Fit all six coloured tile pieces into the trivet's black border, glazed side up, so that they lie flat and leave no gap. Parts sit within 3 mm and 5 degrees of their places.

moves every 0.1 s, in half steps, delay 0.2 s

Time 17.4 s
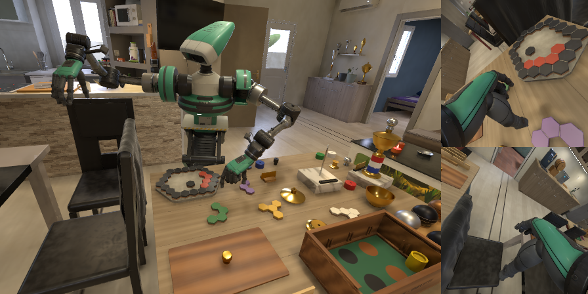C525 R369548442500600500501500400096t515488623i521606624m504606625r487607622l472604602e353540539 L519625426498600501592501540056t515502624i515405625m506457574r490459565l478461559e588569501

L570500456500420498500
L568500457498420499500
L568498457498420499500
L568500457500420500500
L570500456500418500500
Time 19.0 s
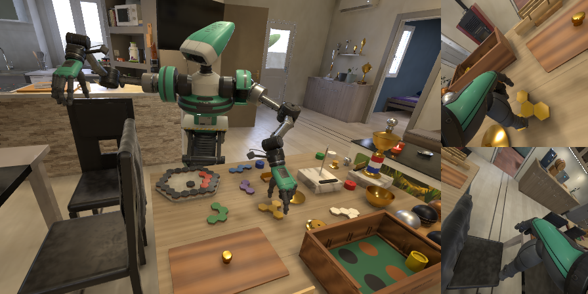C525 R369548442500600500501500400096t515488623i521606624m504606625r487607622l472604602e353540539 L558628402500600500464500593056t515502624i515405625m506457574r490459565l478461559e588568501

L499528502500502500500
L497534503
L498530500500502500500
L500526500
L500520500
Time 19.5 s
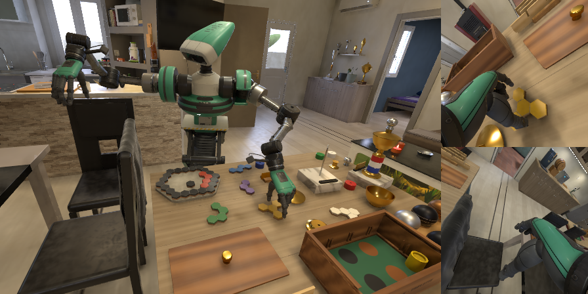C525 R369548442500600500501500400096t515488623i521606624m504606625r487607622l472604602e353540539 L557633402500600500464500593056t515502624i515405625m506457574r490459565l478461559e587570501

hold
hold
Lt500499500i500502500
Lt500493500i500508500
Lt500488500i500512500
Lt500489500i500507500
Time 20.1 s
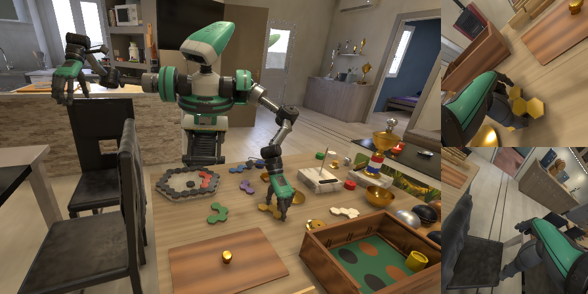C525 R369548442500600500501500400096t515488623i521606624m504606625r487607622l472604602e353540539 L557636402500600500465500594056t515502624i515406625m506457574r490459565l478461559e587572501

Lt500499501i501503501
Lt500494501i501509501m500500498r500500499l500500499
Lt500487500i501516500m500500497r500500497l501500497
Lt501484499i501516499m500500497
Lm500500497r500500497l501499497
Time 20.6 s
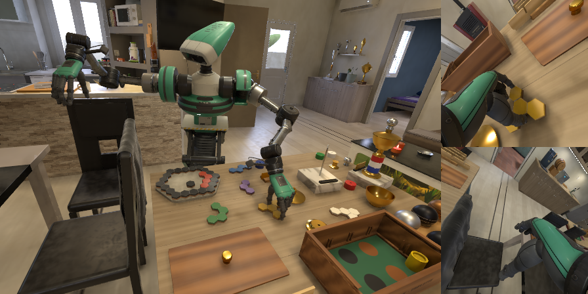C525 R369548442500600500501500400096t515488623i521606624m504606625r487607622l472604602e353540539 L557636402500600500465500594045t515496625i515414626m506456573r490459565l478461559e587572501

Li501516499m500500497r500500497
Li501515499m500500497l500500498
Lt501484500m500500497r500500497l500500498
L497494503500502500500
L482472511500510500500m500500497r500499497l500499498
L460450520500520500500
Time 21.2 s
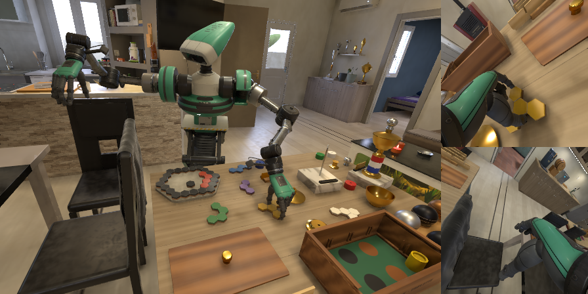C525 R369548442500600500501500400096t515488623i521606624m504606625r487607622l472604602e353540539 L557636402500600500465500594045t515495624i515414625m506456568r490459560l479460554e587572501

L426446536500536500500m500500497l500499498e522474513
L398456553500550500500
L381470562500560500500m500499498r500499499
L376480565500562500500
L376490565502562500500
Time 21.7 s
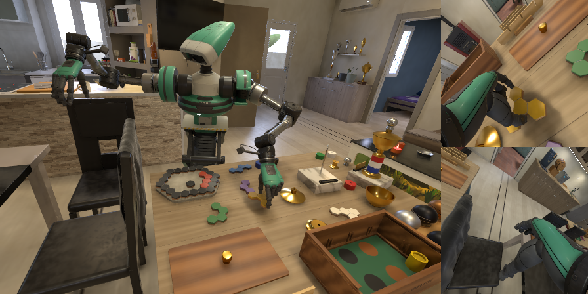C525 R369548442500600500501500400096t515488623i521606624m504606625r487607622l472604602e353540539 L544627409500600500487500599045t515495625i515414625m506456564r490459557l478459551e590568503

L376496565502560500500
L375498563502560501500e481504480
L373500563500560502500e475504473
L375498563500560502500e468506469
L376500565500560500500e459510465
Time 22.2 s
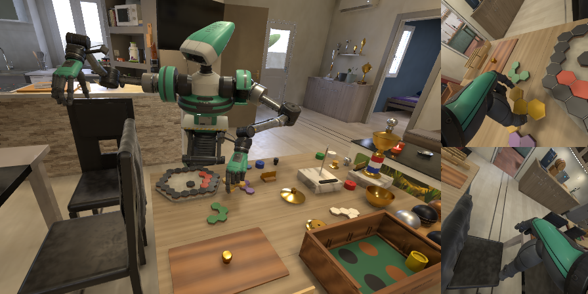C525 R369548442500600500501500400096t515488623i521606624m504606625r487607622l472604602e353540539 L513625426501600500539500592045t515495625i515414625m506455563r490458556l478458551e588569502

L375498563500560500500e449508461
L378500564500560500500
L383500561502558501500
L392500557502552501500
L418508542500538500500
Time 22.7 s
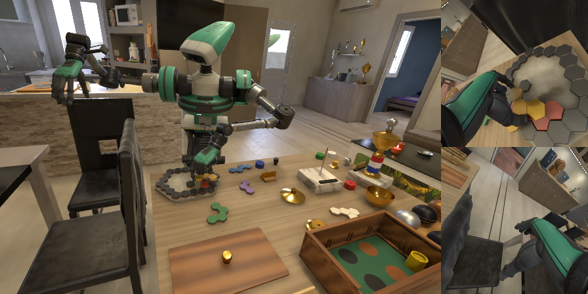C525 R369548442500600500501500400096t515488623i521606624m504606625r487607622l472604602e353540539 L481625442501600499581500559045t515495625i515414625m506455562r490458556l478458551e577571492

L447516527500524500500
L477512514500512502500
hold
hold
hold
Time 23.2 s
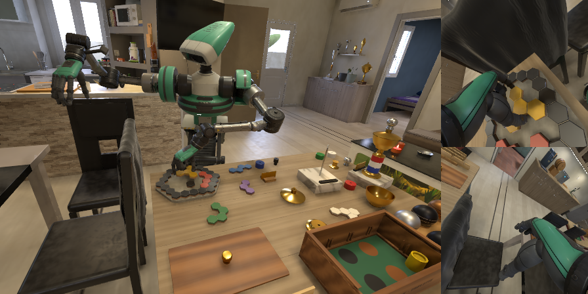C525 R369548442500600500501500400096t515488623i521606624m504606625r487607622l472604602e353540539 L463627451500600500595500532045t515495625i515414625m506455562r490458556l478458551e565574486

hold
L500502498
L501506496
L501510496502500501500
L501510498
L500510500
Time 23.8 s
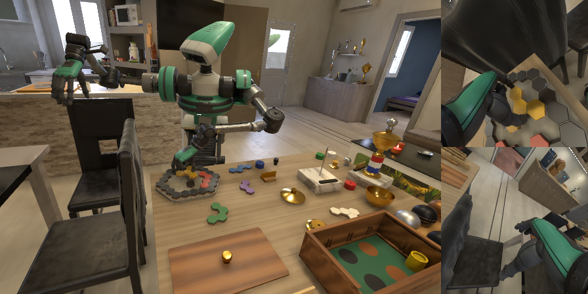C525 R369548442500600500501500400096t515488623i521606624m504606625r487607622l472604602e353540539 L463628451500600500595500532045t515495625i515414625m506455562r490458556l478458551e565574487

L500510502
L500510502
L500508500
L500508500
L500510500
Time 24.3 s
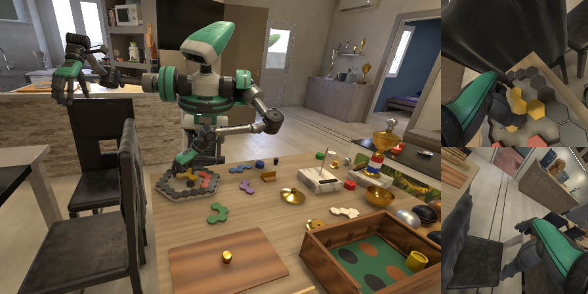C525 R369548442500600500501500400096t515488623i521606624m504606625r487607622l472604602e353540539 L463631451499600501595501532045t515495625i515414625m506455562r490458556l478458551e565575487

L502508500t500492500i500508500
Lt501500500i500501500
Lt500501500i500499500
L500500502t500501500i500498500
Lt499502500i500498500
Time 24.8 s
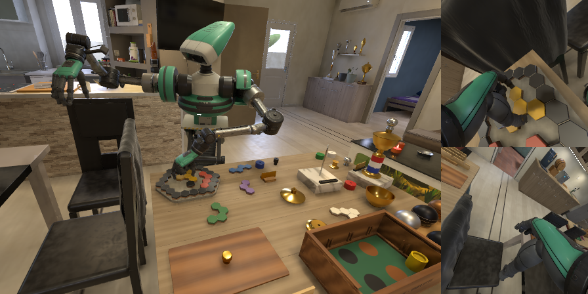C525 R369548442500600500501500400096t515488623i521606624m504606625r487607622l472604602e353540539 L463633450499600501595501532047t516497625i515413625m506455562r490458556l478458551e565576487

Lt500502500i500498500
Li500498500m500500501
Li500497500m500501505r500502503l500501504
Lt500499500m500502507r500502506l500501503
Lm500501507r500501505l501502506
Lm500500506r500500503
Lt500501500m500499504r500500502l500500503
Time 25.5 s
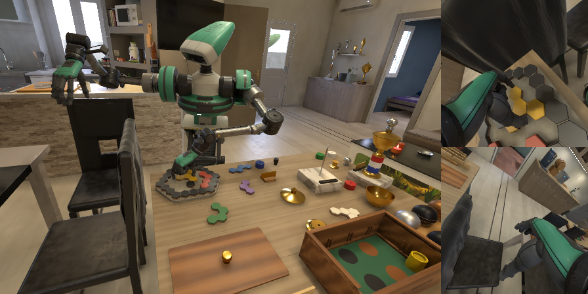C525 R369548442500600500501500400096t515488623i521606624m504606625r487607622l472604602e353540539 L463633451499600501595501532051t515499625i515408625m506457568r490460561l478460554e565576488

Lt500501500r500500502l500500502
L502496500t500498500i501503500m500500502r500500503
L516476498500502500500t500492500i501508500
L534458494t500489500i500512500e532472503
L569458489498504499500t500489500i500499500
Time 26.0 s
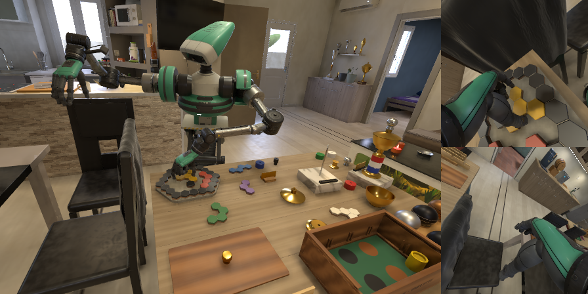C525 R369548442500600500501500400096t515488623i521606624m504606625r487607622l472604602e353540539 L463632451499600501595501532049t515497625i515410625m506457574r490460565l479461559e565576488

L601472484498506499500t500499500i500502500
L621484481500506500500t500495500i500509500m500500498r500500499l500500499
L625492482502506500500t500498500i500505500m500500499r500500501l500500501
L625496482502506500500t500497500i500504500r500500501l500500501
L623500481500506498500t500498500i500504500m500500501
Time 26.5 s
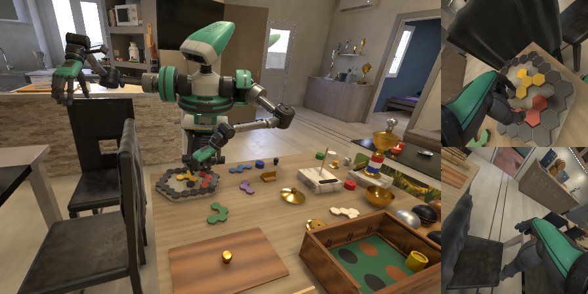C525 R369548442500600500501500400096t515488623i521606624m504606625r487607622l472604602e353540539 L485625447499600500596501528032t515486625i515422626m506457574r490460565l479461559e579570493

L625502480500506498500t500492499i501511499m500500499r500500498l501500498e551478549
L623500481500506498500t500499500i500501500m500500501r499500500l501500500e544478547
L619502482502506500500i500496500e537480543
L605504485502506500500r500500501l500500501
L579512487
